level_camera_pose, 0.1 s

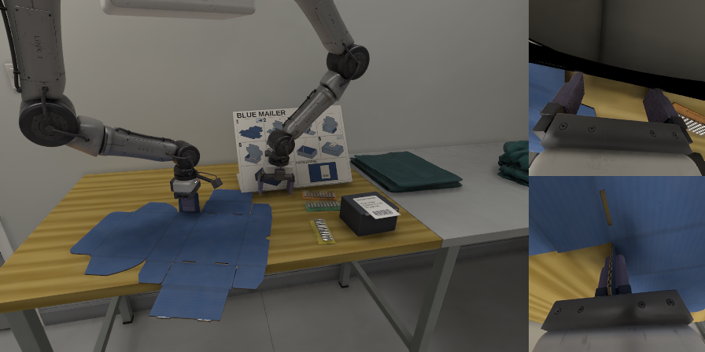R -238 457 812, -1 100 -1, -9 -1 -100, 2. L 33 458 935, -11 99 4, 98 10 18, 94. Base. Camera 480, 0 40 92, 100 1 0
R440614453499600499491499400002 L508615484489599504598510518094 B500500500

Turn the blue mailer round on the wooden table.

R442615454499600499484499401000 L508614482489599504598510518094
